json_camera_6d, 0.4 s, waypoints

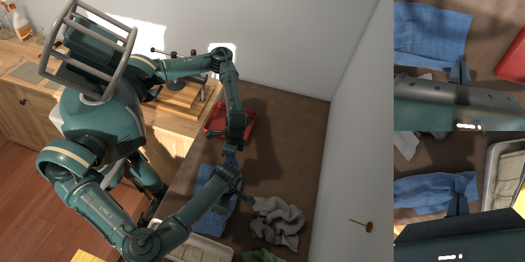R 75 259 991, -6 65 76, -27 72 -64, 3. L 120 103 1130, -4 64 76, 28 -73 63, 2. Base. Camera 1017, 1 -66 -75
{"right": {"position": [0.075, 0.259, 0.991], "rotation": [0.961, 0.245, -0.128, -0.269, 0.721, -0.638], "gripper": 0.003}, "left": {"position": [0.120, 0.103, 1.130], "rotation": [-0.959, -0.241, 0.148, 0.279, -0.726, 0.628], "gripper": 0.002}, "base": [0.000, 0.000, 0.000]}

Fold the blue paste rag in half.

{"right": {"position": [0.049, 0.267, 1.002], "rotation": [0.969, 0.192, -0.153, -0.245, 0.726, -0.642], "gripper": 0.001}, "left": {"position": [0.087, 0.108, 1.145], "rotation": [-0.966, -0.193, 0.171, 0.258, -0.736, 0.626], "gripper": 0.003}, "base": [0.000, 0.000, 0.000]}
